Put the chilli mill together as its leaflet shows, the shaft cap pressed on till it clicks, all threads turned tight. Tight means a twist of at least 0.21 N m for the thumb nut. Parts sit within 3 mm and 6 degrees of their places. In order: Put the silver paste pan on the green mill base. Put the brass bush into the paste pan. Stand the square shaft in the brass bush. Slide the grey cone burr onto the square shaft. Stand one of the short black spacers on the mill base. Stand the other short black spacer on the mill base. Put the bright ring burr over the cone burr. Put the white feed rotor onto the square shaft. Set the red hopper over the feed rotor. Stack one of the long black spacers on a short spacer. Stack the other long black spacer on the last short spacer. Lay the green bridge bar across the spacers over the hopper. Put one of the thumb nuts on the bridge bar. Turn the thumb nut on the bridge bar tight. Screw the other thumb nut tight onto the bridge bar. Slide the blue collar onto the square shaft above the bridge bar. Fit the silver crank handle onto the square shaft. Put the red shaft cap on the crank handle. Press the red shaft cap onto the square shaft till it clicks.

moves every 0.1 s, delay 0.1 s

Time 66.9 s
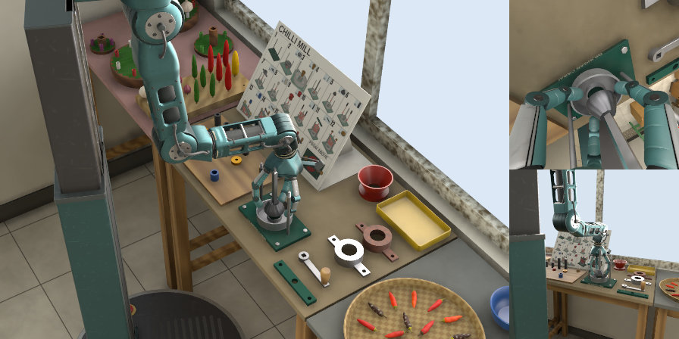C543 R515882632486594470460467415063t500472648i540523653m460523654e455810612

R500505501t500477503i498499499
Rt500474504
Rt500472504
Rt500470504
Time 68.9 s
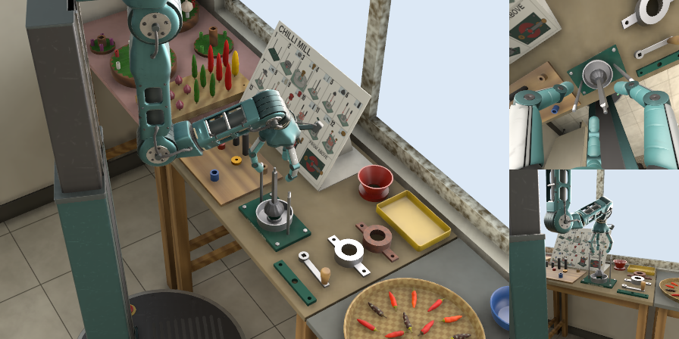C543 R514849633499600499458498409072t500456652i538522653m461522652e445810610

hold
R500500500
hold
hold
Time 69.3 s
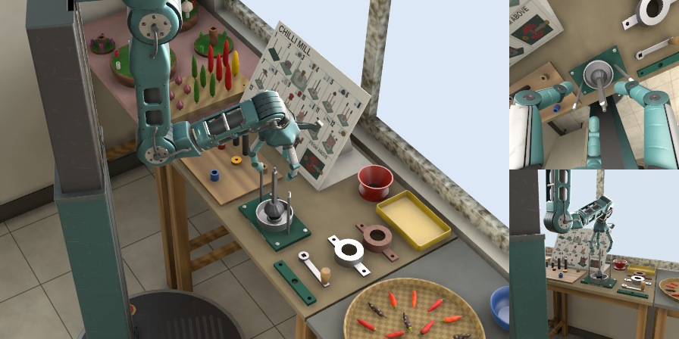C543 R514848632500600500458500409072t500456652i538522653m461522652e444810610

hold
Rt500497501i503501500m498501501
Rt500487503i511507502m489506503
Rt500476503i524514502m477513503
Rt500465500i530517500m470517500
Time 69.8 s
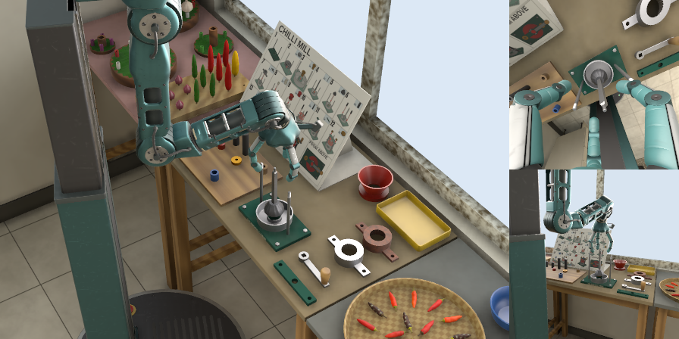C543 R514848632500600500458500409086t500448654i544526654m456526654e444810610

Rt500475498i524514497m476514497
Rt500484497i514508497m486508497
Rt500494498
hold
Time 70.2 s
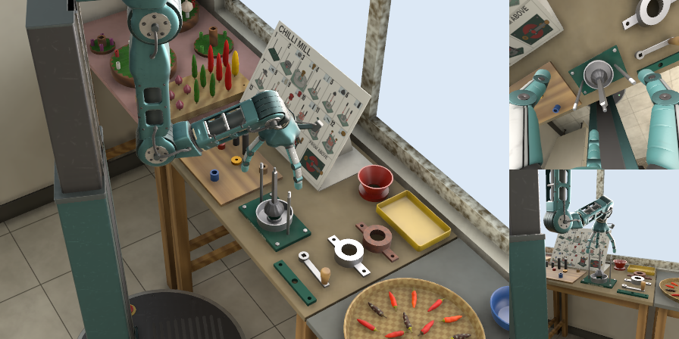C543 R514848632500600500458500409148t500418653i572541653m428541653e444810610

hold
R499500502t500501500i499500500
R496501509501498500500t500511500i494497500m505497500
R492501519501496501500t500513500i490494500m510494500
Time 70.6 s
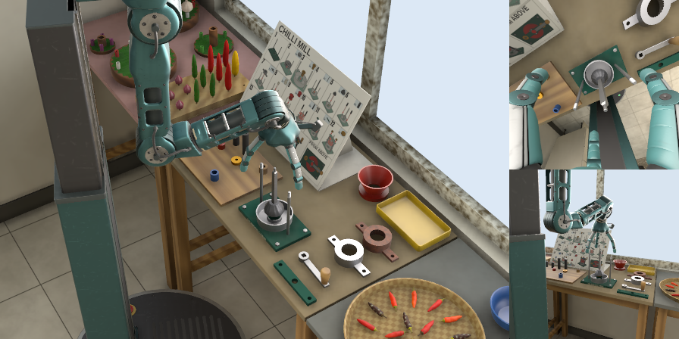C543 R514848633500600500458500409148t500416653i572542652m427542653e444810610

R488502531502493502500t500511500i490494500m510494500
R484502540502491503500t500507500i490494500m509495500
R482503545503491503500t500505500i490494500m509495500
R482503546503491503500t500504500i490494500m509495500
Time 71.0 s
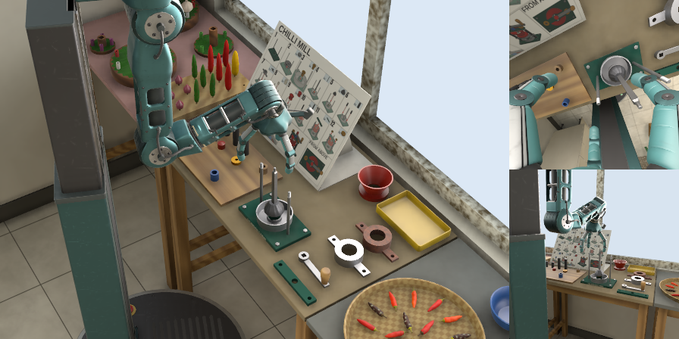C543 R508849647496600502468501405122t500431653i560535653m439535653e444810609

R482503545503490503500t500505500i490494500m509495500
R482502545503490504500t500506500i490494500m509495500
R483502544503491504500t500508500i490494500m509495500
R483502542503492503500t500508500i490494500m510494500
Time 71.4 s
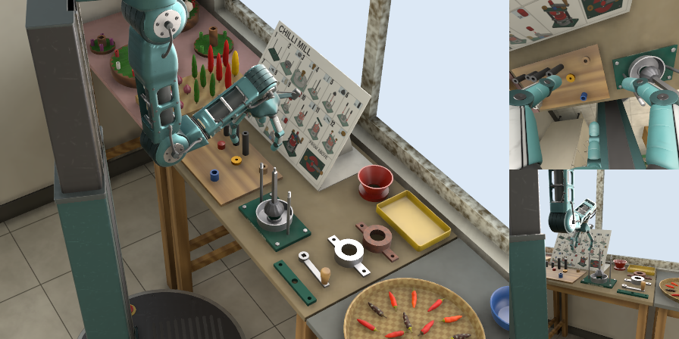C543 R501850666491600504481503402100t500437653i548528653m450529653e449810610

R484503541504492503500t500508500i490494500m510494500
R484502540503492503500t500508500i490494500m510494500
R485502539503492503500t500508500i490494500m510494500
R485502537503492503500t500509500i489494500m511494500
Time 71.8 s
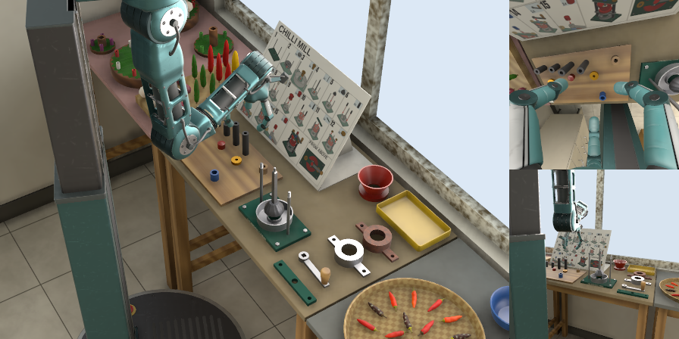C543 R494851683487599506493505400076t500447653i536521653m462522653e455810615

R486502536503492503500t500512500i489494500m511494500
R486502535503493503500t500512500i489494500m511493500
R488504533502493502500t500513500i495497500m510494500
R488507530502493502500t500513500i495497500m506497500
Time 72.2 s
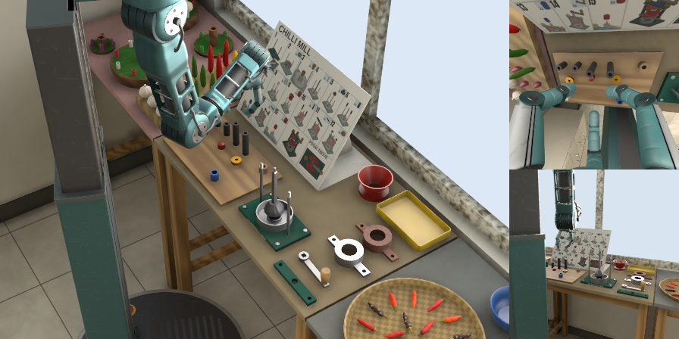C543 R488853699482598508504509400048t500461653i524514653m474515653e460809623

R489510528502494502500t500513500m504498500
R490513525502495502500t500504499i494496498m506496498
R493518518t500510496i485491493m516491493
R496522511501498501500t500502499i499499499m501499499
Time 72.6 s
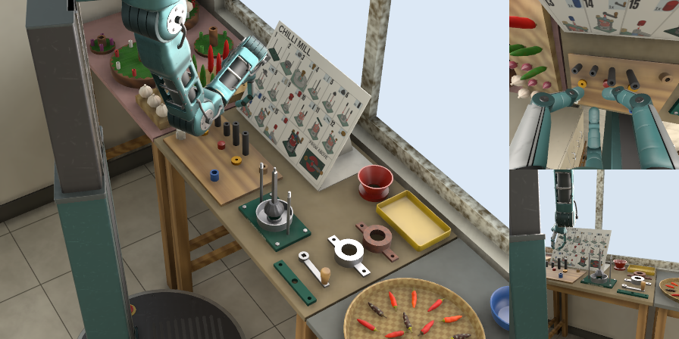C543 R483857710478597508512511401030t500473652i519511652m481511652e463807631

R497524506t500510497i493496496m507496496
R498523505501499500500t500499502i508505503m492505503
R499521503501499500500
R499517502
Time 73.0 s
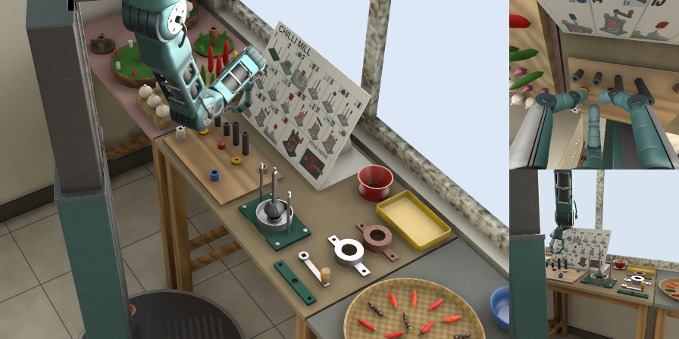C543 R482867713478597508514511402021t500479651i515509650m485509650e464806634

R500514501i503502502
R500512500
R500510500
R500508500
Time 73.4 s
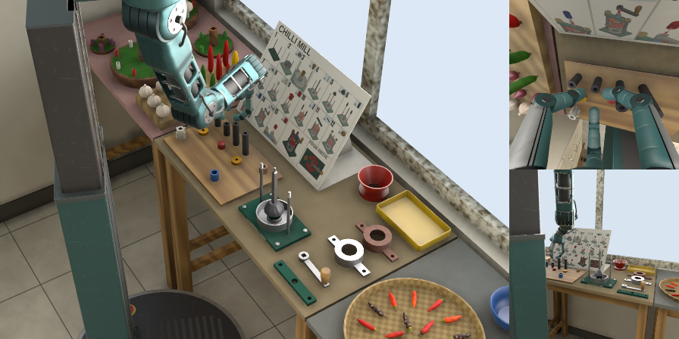C543 R482873713477597508514512402030t500477652i520512653m480511652e465805635

R500506500
R499505500
hold
hold
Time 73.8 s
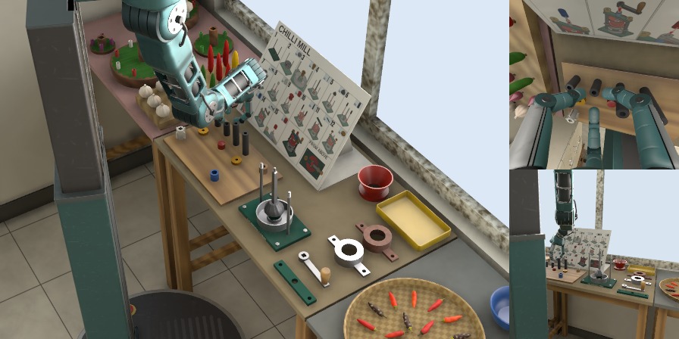C543 R482876714477597509514512402030t500477652i520512653m480512652e465805636

hold
R500510499
R500519499t500503500i497498500m502499500
R500519499t500505500i495497500m504498500
R501513500t500505500
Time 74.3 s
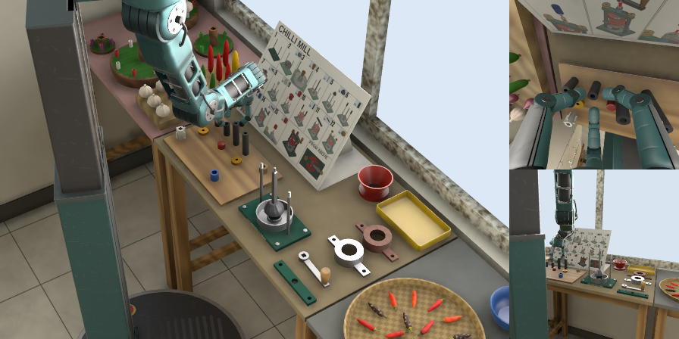C543 R481880713477597508514512402029t500477652i520511653m480511652e466804637

R500507500t500505500i495497500m504498500
Rt500505500i495497500m504498500
Rt500500499i495497500m499500500
Rt500499500i495497500
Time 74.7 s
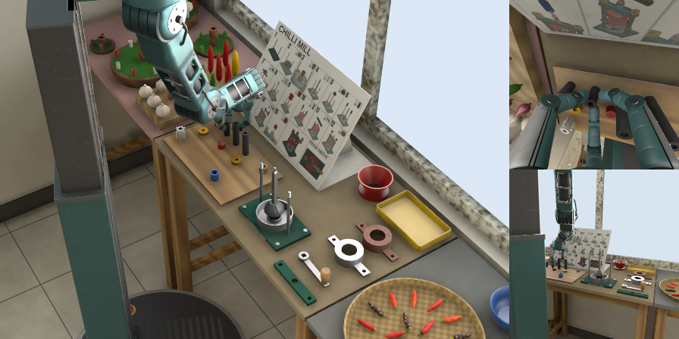C543 R482883713477597509514512402019t500482653i514508653m484509653e466804638

Ri495497500
Ri495497500
Ri494497499
Rt500503499i497498498m502499499
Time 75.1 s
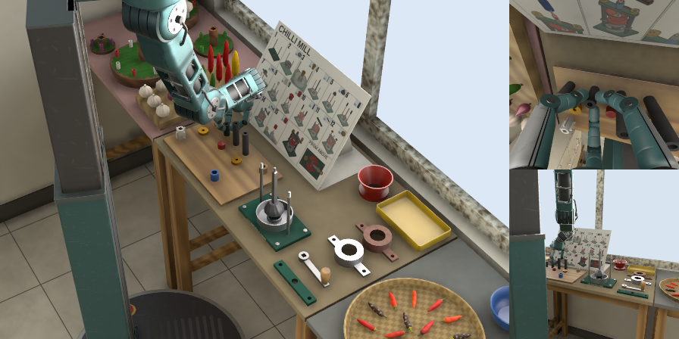C543 R482883713478597509514512402016t500481653i509505653m482510652e466804638

Rt500506497i494496495m507496497
Ri495497496m506497497
R500500500t500505498i495497497m507496497
Rt500505498i495497497m507496497
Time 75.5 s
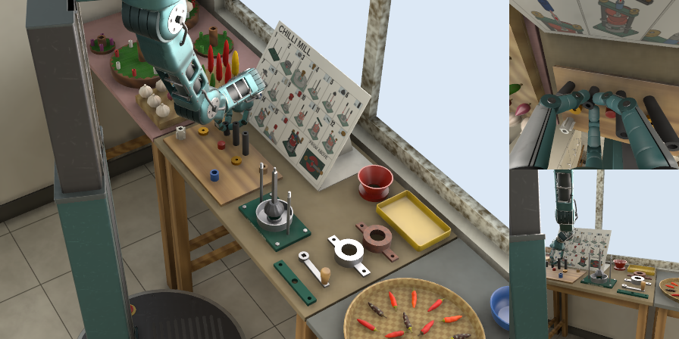C543 R482883713478597509514512402011t500483652i505503651m484509652e466804638

R500497500t500506497i494496496m508495496
R500484500
R501469499
R504457496500503500500t500506498
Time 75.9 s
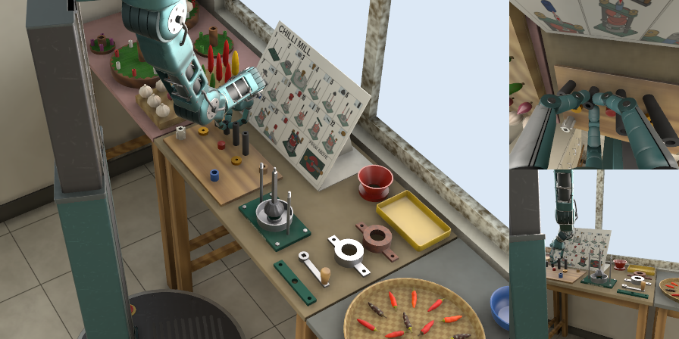C543 R482881713478597509514512402010t500484652i505503651m484509651e466804637

R508451491500505500500t500507497i493496496m509495496
R515453483500507500500t500508497i492495495m510494495
R523458476500508500500m511494494
R529468470500508501500
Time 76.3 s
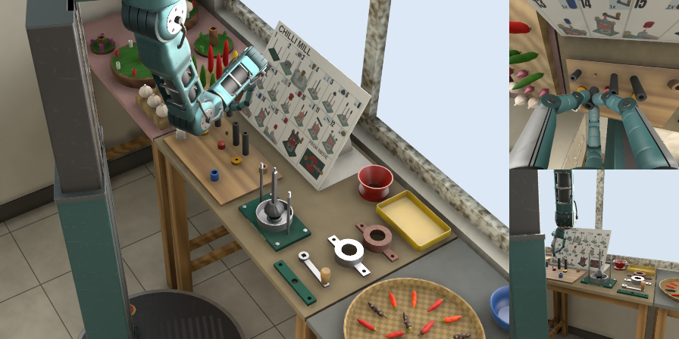C543 R485862710479597511508513401010t500484652i505503651m484509651e463807630

R533476466500508501500t500508496
R535484462499508500500m511494495
R536488460499508500500
R533491457499508500500
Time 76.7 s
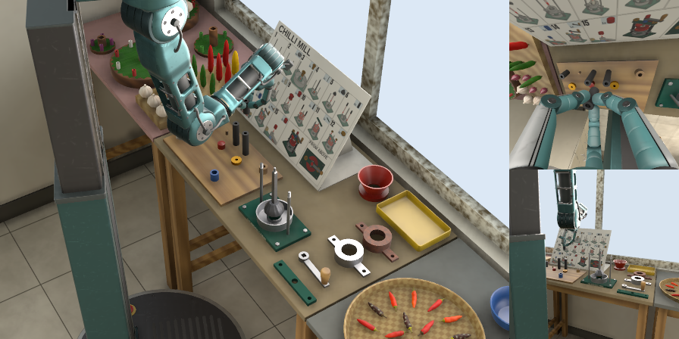C543 R498850696480597514495513401010t500484652i505503651m485509651e463808624

R530491455499508500500
R526491453499508500500
R522492451500508500500
R518492450500507500500
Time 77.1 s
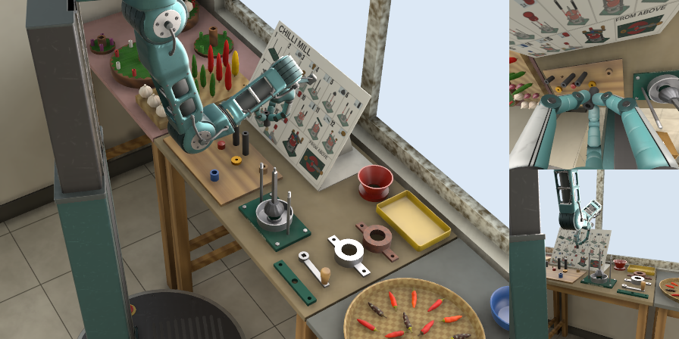C543 R511846677481597515483512402010t500484652i505503651m484509651e464809618

R515492449499507500500
R512492447499507500500
R510493447499506500500
R507494446499506500500
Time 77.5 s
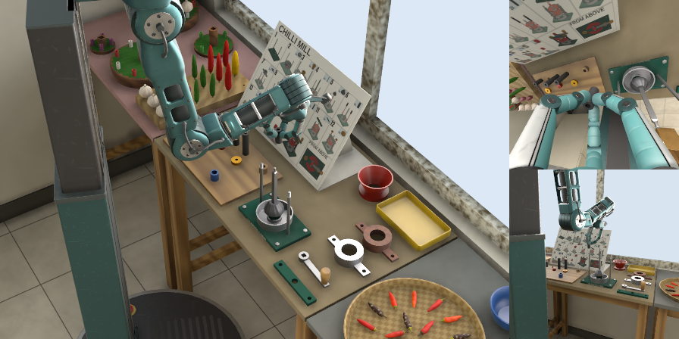C543 R518843655483597518473513405010t500484652i505503651m484509651e461809613

R506494446499506500500
R506495446499506500500
R506496446499506500500
R506499450499506500500
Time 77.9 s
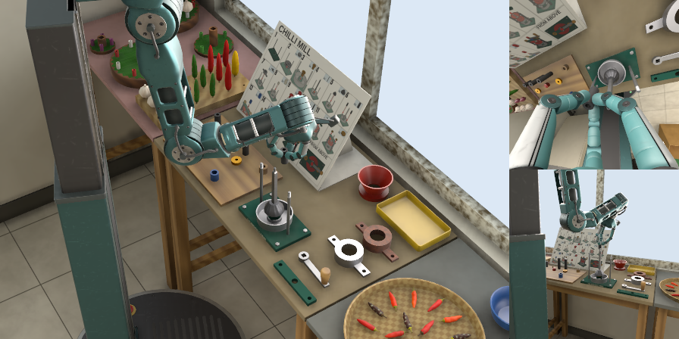C543 R520840632485597519464513407010t500484652i505503651m484509651e461809609

R505504456499506500500
R504509471499504500500
R502513487
R501509497
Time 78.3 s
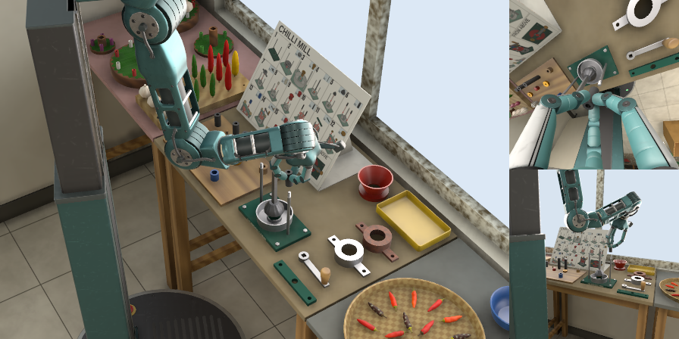C543 R522842614486597520457513411010t500484652i505503651m484509651e463809606

R500504500500500500500t500509496i493496496m512494494
hold
hold
R500500500500500501500
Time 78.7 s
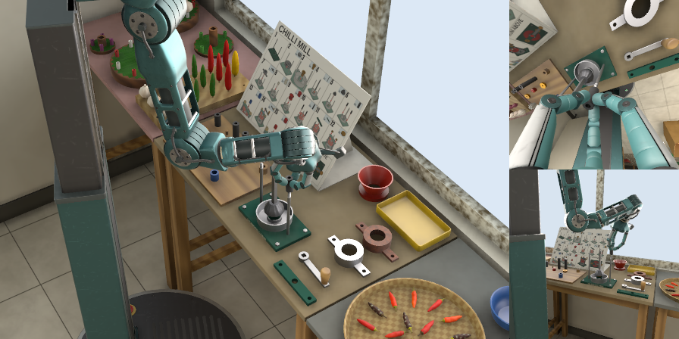C543 R522844614486597520457513411010t500484652i505503651m485509651e462809606

R501500500501500502500
R502501499502500504500
R502503499503501504500
R502505499503501504500
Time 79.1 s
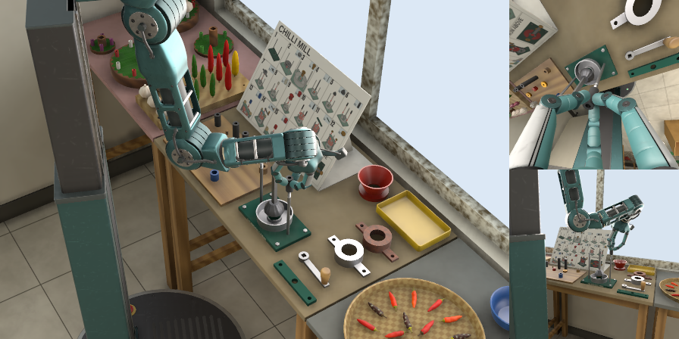C543 R522844613483596522456512411010t500484652i505503651m485509651e464809606

R501506499502500503500
R500506500
R500506501
R500505501
